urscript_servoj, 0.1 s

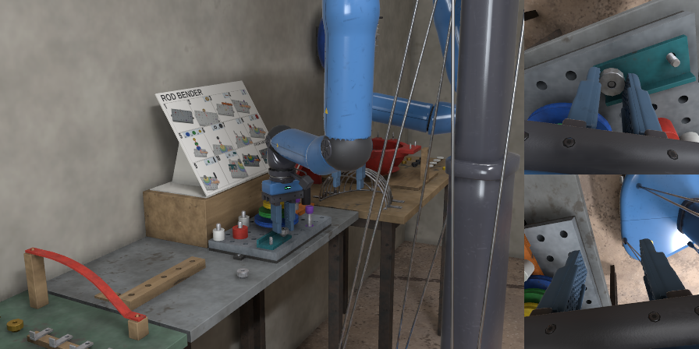R joints -14 -24 124 0 -101 -82, 281 -165 137, 0 0 -100, -99 -11 0, 58. L joints -32 -6 96 0 -90 7, 350 49 62, 0 0 -100, 41 91 0, 26. Torso joints 822. Base. Camera -472 1233 546, 58 -78 -23, -80 -59 -2
servoj([-0.2471, -0.4116, 2.1663, -0.0008, -1.7579, -1.4361]) # right
rq_move(99) # right
servoj([-0.5516, -0.1014, 1.6746, -0.0005, -1.5755, 0.1255]) # left
rq_move(184) # left
set_torso([0.822])
set_base([0.000, 0.000, 0.0000])

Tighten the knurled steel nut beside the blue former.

servoj([-0.5492, -0.1018, 1.6770, 0.0028, -1.5765, -0.3389]) # left
rq_move(255) # left
set_base([0.000, 0.000, -0.0002])
